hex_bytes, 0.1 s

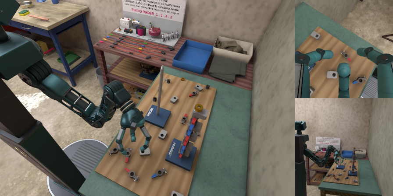R -44 619 306, 6 80 -60, -93 26 26, 50, tips 0 -35 147, 37 21 152, 19 -11 99. Base. Camera 842, 1 73 68, 100 -2 0

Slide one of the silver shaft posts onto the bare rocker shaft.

7CB76C8D88497E6754AAF800800800800800800800800800800800800
